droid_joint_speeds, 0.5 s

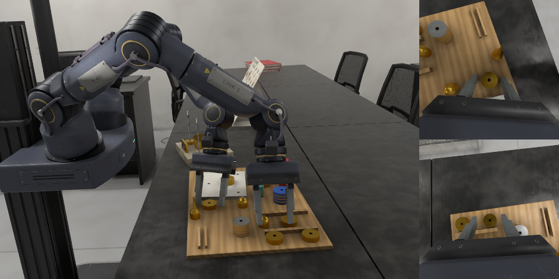R joints 20 57 10 68 -65 61 -68, 583 -430 64, 0 -44 -90, -100 0 0, 54. L joints -41 81 -5 62 22 42 95, 438 -261 28, -15 -41 -90, -94 34 0, 54. Torso joints 504. Base. Camera 481 -1149 483, -4 95 -31, 100 2 -6

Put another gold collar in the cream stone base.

[0.00, 0.00, 0.00, 0.00, 0.00, 0.00, 0.00, 0.51, 0.00, 0.00, 0.00, 0.00, 0.00, 0.01, 0.00, 0.66, 0.000, 0.000, 0.000, 0.000]
